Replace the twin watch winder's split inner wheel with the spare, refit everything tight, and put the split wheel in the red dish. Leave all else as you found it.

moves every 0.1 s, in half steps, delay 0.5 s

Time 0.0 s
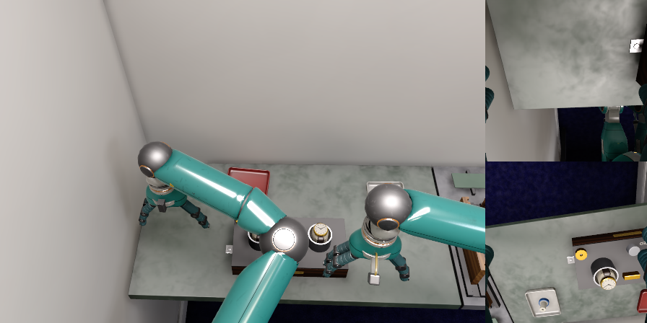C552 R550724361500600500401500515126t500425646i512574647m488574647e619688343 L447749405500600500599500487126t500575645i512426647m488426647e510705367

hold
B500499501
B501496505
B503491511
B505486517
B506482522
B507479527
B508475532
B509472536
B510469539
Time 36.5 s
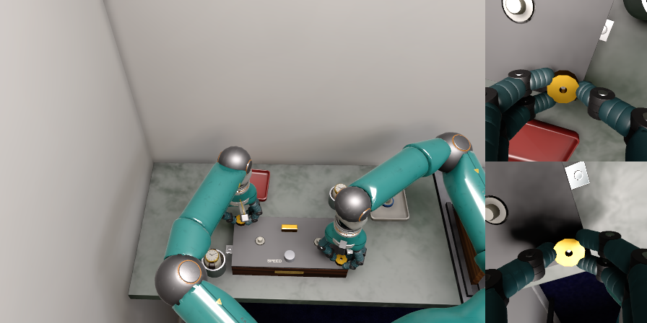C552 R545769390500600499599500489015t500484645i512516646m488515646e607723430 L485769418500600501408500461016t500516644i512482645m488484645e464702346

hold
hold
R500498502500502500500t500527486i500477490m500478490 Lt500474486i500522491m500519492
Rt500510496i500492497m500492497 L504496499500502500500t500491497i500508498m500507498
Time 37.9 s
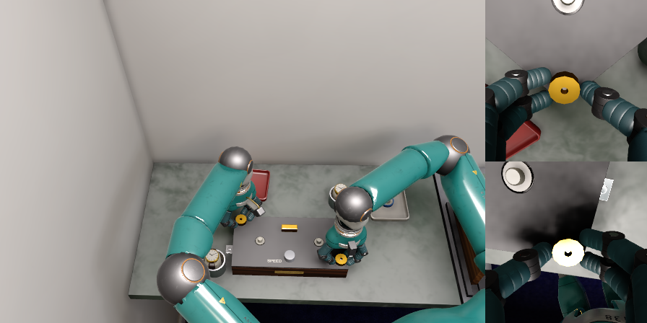C552 R546769390500600500600500507024t500479645i512520647m488520646e607724431 L486769417500600500417500444024t500521645i512478646m488480646e465701346

R502502500500622500500e507476495 L502502502500622500500
R500500500500622500500 L500500502500622500500t500501501i500499501m500499501
R502500500500622500500 L500500500500622500500t500501501e498506502
R502500500498622498500 L502498500500622500500
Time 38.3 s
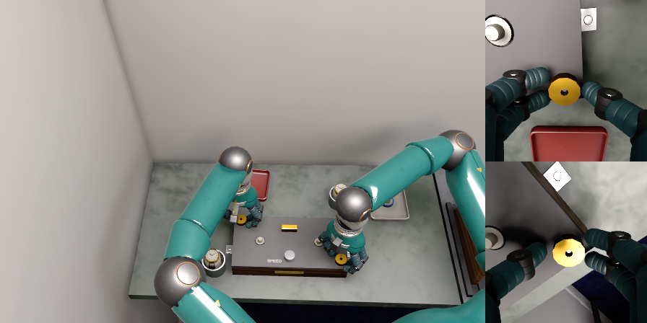C552 R546769390500600500560500420033t500474645i512524647m488524647e609718430 L486769418500600500408500539028t500523645i512477646m488478646e462705347

R502500498498622500500e507474493 L504500499500622500500
R502500498500622500500 L502502500500622500500
R500498498500622498500 L502500500500622500500
R500500500500622498500e503476492 L500500498500622500500
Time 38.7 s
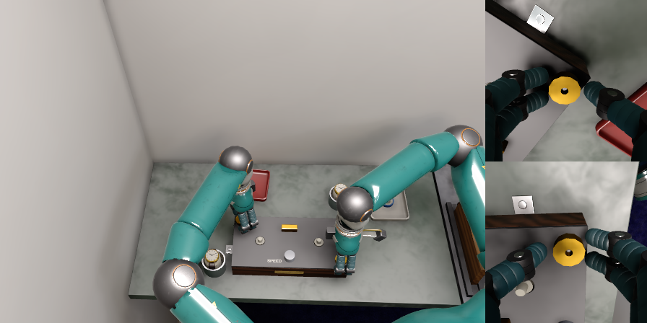C552 R546769391499600500486500401033t500474645i512525647m488525647e610714429 L486769418500600500463500593031t500525645i512476646m488476646e461708347

R500500500500622500500 L500500498500622500500
R502500498500622500500e505472489 L500500498500622500500e498508500
R500500498500622500500 L502500498500622500500
R498500498500622500500e502468486 L502500498500622500500
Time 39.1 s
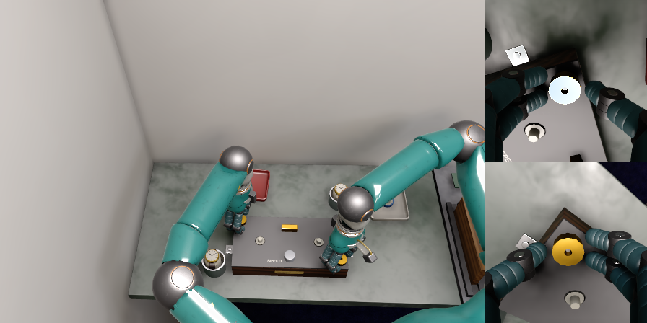C552 R546769390500600500409500459033t500474645i512525647m488525647e611708427 L486769418500600500558500581033t500525646i512476647m488476647e460711348

R498500498500622500500 L500500498500622500500
R500500500500622498500 L498500498500622500500
R500500500500620498500 L498500500500620500500e498506500
R498500500500614500500 L498502500500614500500
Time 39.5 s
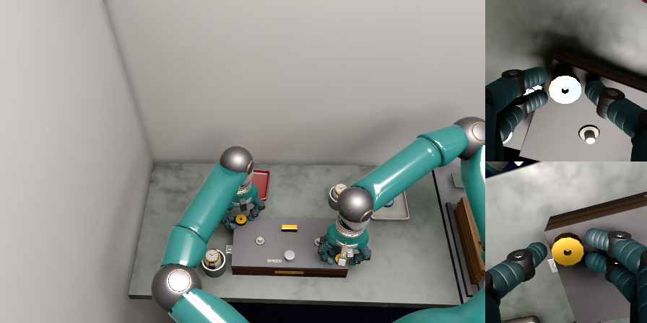C552 R546769390500600500407500536033t500474645i512525647m488525647e612704425 L486769417500600500599500516033t500525646i512476647m488476647e460713348

R498498500500572500500 L500498500500572500500
R500500500500526500500 L500500500500526500500
L500500500
R500500500500500500500
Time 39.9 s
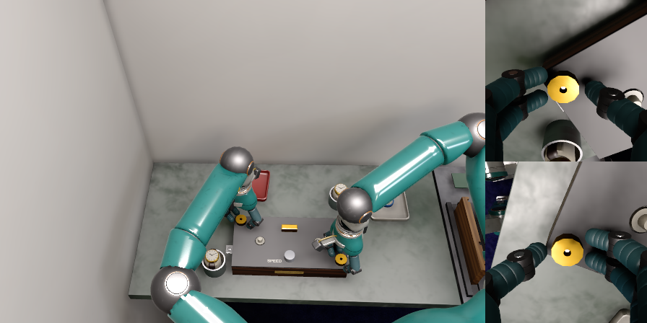C552 R546769390500600500481500598033t500474645i512525647m488525647e612696422 L486769417500600500566500425032t500525646i512476647m488476647e459716348

Rt500504500i500496500m500496500 Lt500495500i500505500m500505500
Rt500505500i500495500m500495500 Lm500506500
Rt500505500i500495500m500495500 Lt500494500i500506500m500506500
R500500500500498500500t500505500i500495500m500495500 Lt500494500i500506500m500506500
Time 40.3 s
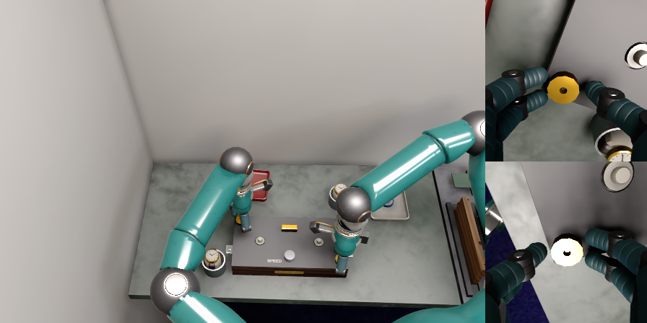C552 R546769390500600500523500597033t500474645i512525647m488525647e612694421 L486769417500600500529500404032t500525646i512476647m488476647e459717348

Rt500505500i500495500m500495500 L500500500498498500500t500495500i500506500m500501500
R500500500500498500500t500499500i500495500m500495500 Lt500494498i500505498m500506498
Rt500499500i500495500m500500499 L500502500500498500500t500482492i500514494m500515494
R500500500500498500500t500513495i500492497m500492497 Lt500473486i500521490m500523490
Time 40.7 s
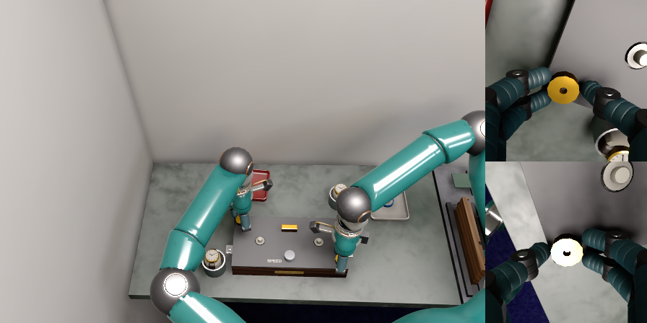C552 R546769390500600500524500597025t500479645i512520647m488520647e612694421 L486769417500600500529501404023t500521646i512480647m488480647e458717348

R500500498500490500500t500525489i500485493m500483493 L500500500500490500500t500479489i500517493m500518492
R502500500500452500500t500528486i500481491m500480492e503506504 L500498500500452500500i500516494m500518493
R502500500500410502500t500526487m500480492 L500498500500410500500t500480490
R502500502500388502500t500526487i500480491 L500498500500388500500e504484497
